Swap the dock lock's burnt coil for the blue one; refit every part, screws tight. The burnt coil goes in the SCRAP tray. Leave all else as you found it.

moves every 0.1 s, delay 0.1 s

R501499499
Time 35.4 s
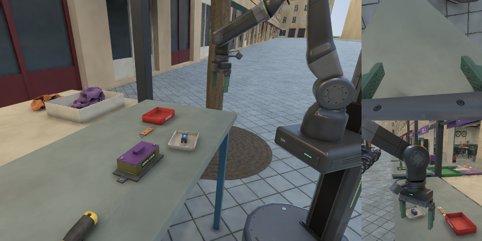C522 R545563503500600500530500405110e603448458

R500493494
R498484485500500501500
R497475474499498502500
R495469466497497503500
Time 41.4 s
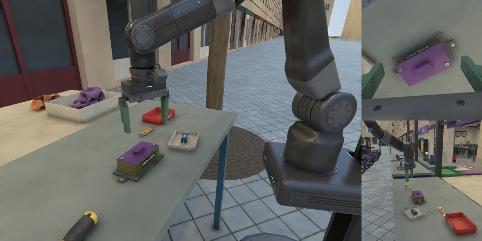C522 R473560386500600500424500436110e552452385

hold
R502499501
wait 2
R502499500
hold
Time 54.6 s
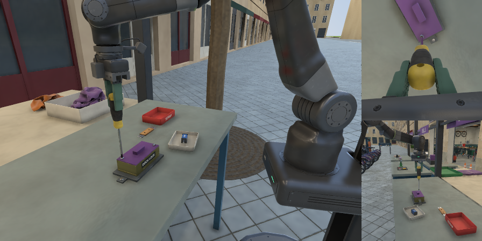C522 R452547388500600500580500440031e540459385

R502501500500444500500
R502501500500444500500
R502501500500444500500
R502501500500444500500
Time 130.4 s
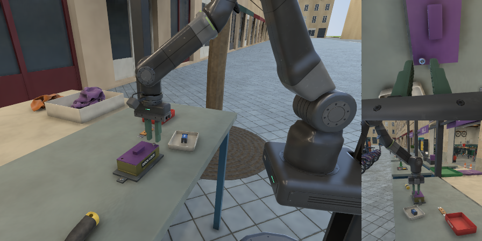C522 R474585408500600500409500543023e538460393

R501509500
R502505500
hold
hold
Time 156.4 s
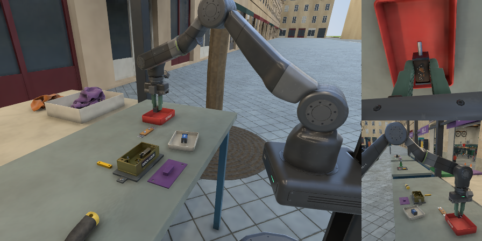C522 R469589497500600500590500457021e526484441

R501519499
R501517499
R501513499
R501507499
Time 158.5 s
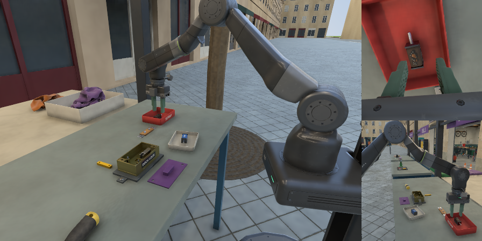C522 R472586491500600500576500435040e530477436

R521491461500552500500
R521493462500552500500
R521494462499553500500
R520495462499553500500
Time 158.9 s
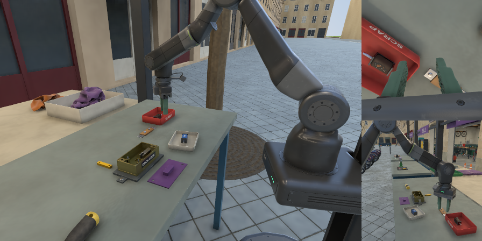C522 R479583477499600501519501402040e536468428

R520497463499553500500
R520498462499552500500
R521498462499552499500
R521499462500553499500
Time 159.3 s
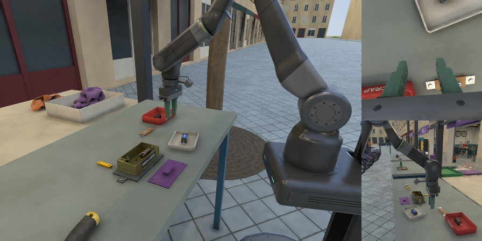C522 R489582458499600500435500424040e544458417

R521501462500553500500
R520504463500551500500
R517509469499542500500
R513513476499530500500
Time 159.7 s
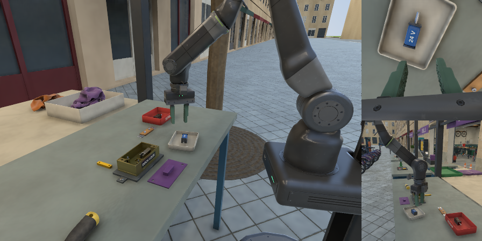C522 R498583442500600500400500491040e549454409

R508509487500516500500
R503503495
hold
hold
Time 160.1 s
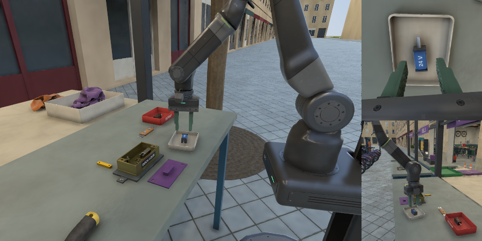C522 R500587437500600500401500511040e548454408

hold
hold
R501500501
hold
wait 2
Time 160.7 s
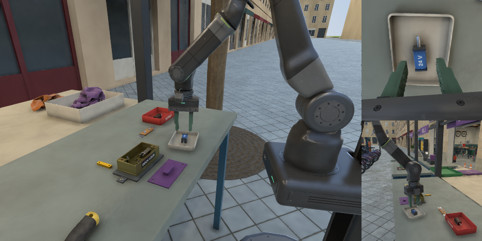C522 R500587437500600500401500511040e548454408

R502512500
R503523501500501501500
R503524501
R502518500
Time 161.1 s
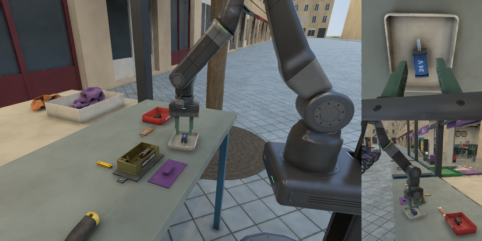C522 R501595438499600500401499512040e543458410

R502510500
hold
hold
hold
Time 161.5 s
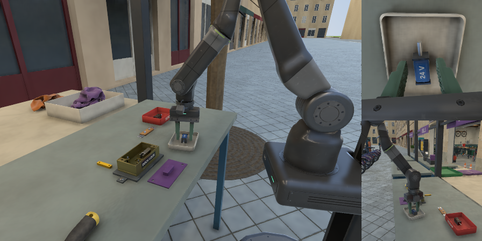C522 R501597438499600500401499512040e541459410

R501500499500500500460
hold
hold
R500499500
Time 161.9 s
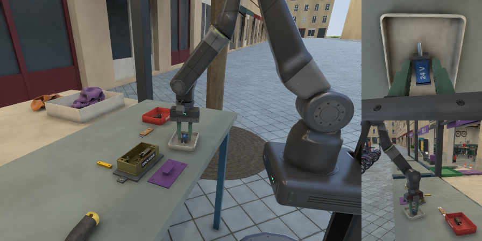C522 R501597438499600500401499512021e541459410

hold
R501499500
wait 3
R501494499
R501488499500499500500
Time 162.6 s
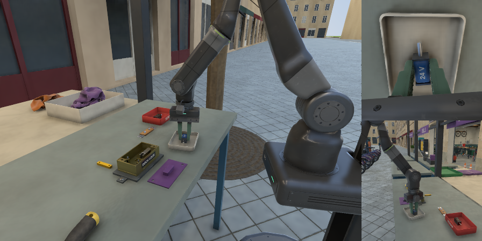C522 R501597438500600500401500512021e541459410

R499483497500496500500
R495481493500490500500
R488479486500477499500
R482479479500463499500
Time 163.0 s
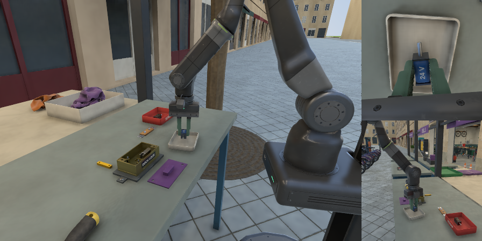C522 R499590436500600500400500500021e546456407

R479482475500455500500
R478486475500453500500
R478489475499452500500
R478490475499452500500
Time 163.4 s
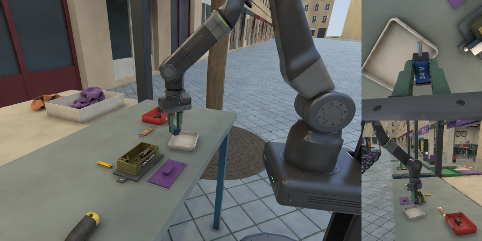C522 R489583425500600500422501437021e546455401

R479492475500452501500
R479493475500451501500
R479494475500451500500
R479495475500452500500
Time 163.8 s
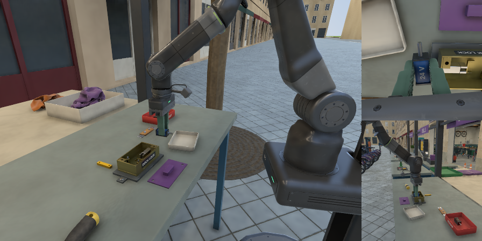C522 R480580414500600500485500401021e543456395

R479497475500452500500
R479498475499452500500
R478501475499452501500
R479505476500453501500
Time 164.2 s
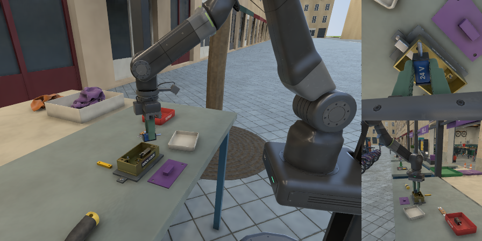C522 R470579403500600500555500417021e538460390

R481514479500461501500
R486524483500471500500
R493526491500484500500
R498521498
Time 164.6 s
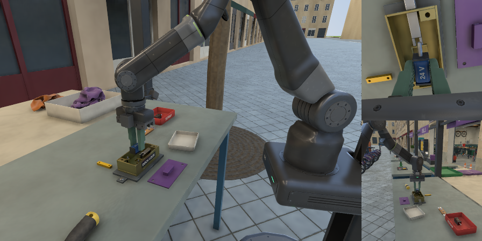C522 R462587395501600500590500456021e529467386

R501511501
R502503501
hold
hold
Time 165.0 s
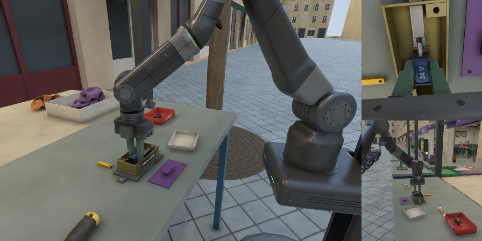C522 R462592395500600500590500457021e528468386

R501501501
R501503501
R501506501
R501509501
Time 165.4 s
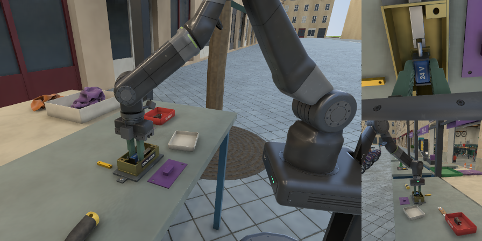C522 R462592395500600500590500457021e527468386

R501507501
hold
hold
R501500500500500500510
hold
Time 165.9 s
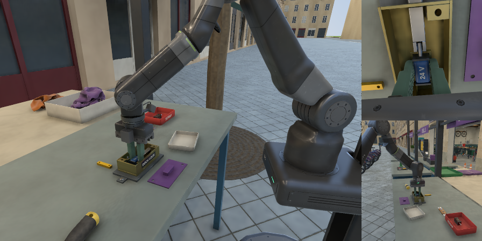C522 R462595395500600500590500457021e526470386

hold
hold
hold
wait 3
R501487500
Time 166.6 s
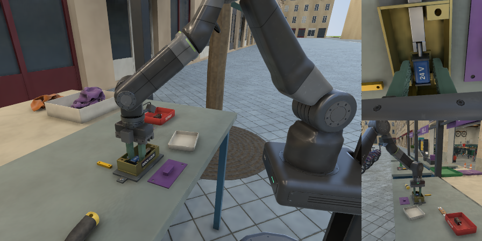C522 R462595395500600500590500457031e526470386

R500474500500502501493
R493470501500513501500
R485474501500525500500
R477483502499538499500
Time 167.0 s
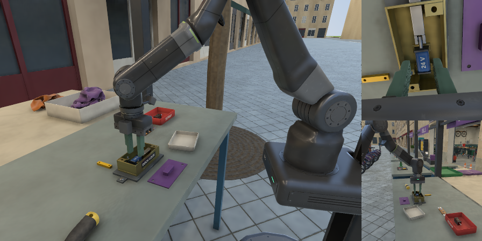C522 R461586395499600500586501450026e530466386

R472491502499547500500
R471498501500551500500
R472501501500552500500
R471506501500552500500
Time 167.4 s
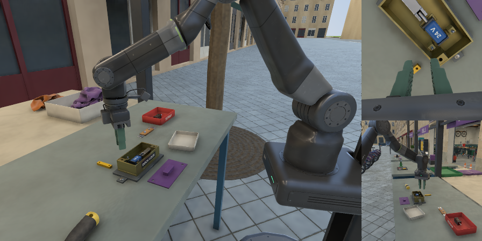C522 R449582396500600500537500407024e525471387

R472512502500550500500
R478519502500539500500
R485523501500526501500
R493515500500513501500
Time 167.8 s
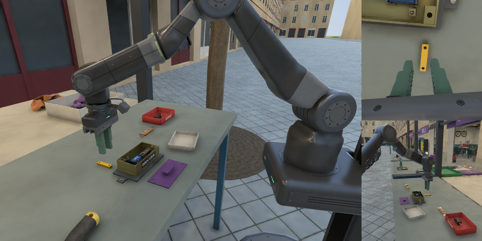C522 R437587396501600500468500405024e516481387

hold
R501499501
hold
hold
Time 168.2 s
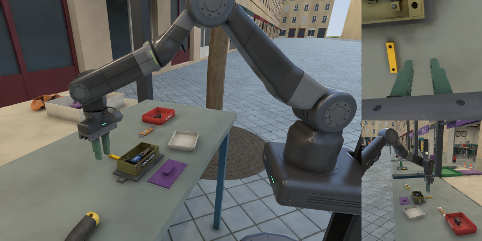C522 R435591396500600500457500410024e513484387

R501499500
R503498504500501500500
R508497513500503500500
R512496522500505500500
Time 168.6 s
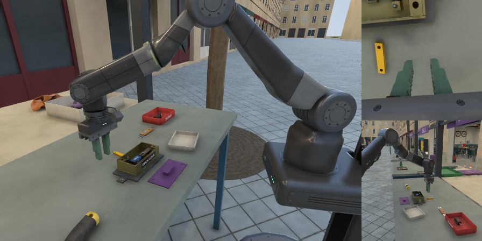C522 R435591398500600500456500410024e514483388

R515495527500507500500
R515498527500508500500
R513502524500507500500
R509504516500504500500
